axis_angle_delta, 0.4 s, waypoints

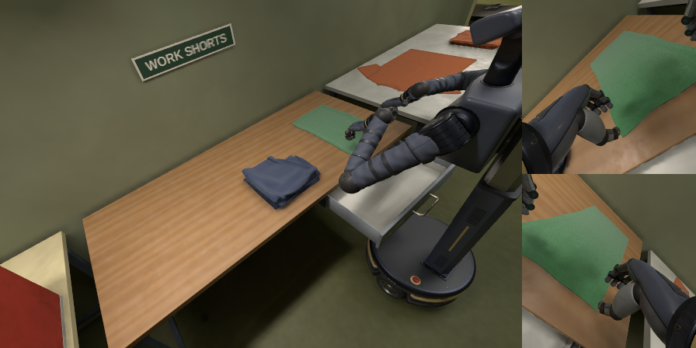R 438 -137 218, 7 1 -100, 99 11 7, 40, tips 15 20 124, 21 74 125, 4 74 125, -13 75 122, -27 77 109. L 437 98 218, 7 0 -100, -99 10 -7, 40, tips 15 -19 124, 21 -75 125, 4 -75 125, -12 -75 121, -27 -77 110. Base. Camera -119 998 1013, 63 -35 -69, -61 -78 -16

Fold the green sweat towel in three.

right position: 0.1 -0.1 -1.4; rotation: -0.57 0.32 0.76 0.2; gripper: 4.0; thumb: 0.0 0.0 0.0; index: 0.0 0.0 0.0; middle: 0.0 -0.1 0.0; ring: 0.0 0.0 0.0; little: 0.0 0.0 0.0
left position: 0.0 0.0 -1.4; gripper: 4.0; thumb: 0.0 0.0 0.0; index: 0.0 0.0 0.0; middle: 0.0 0.0 0.0; little: 0.0 0.0 0.0
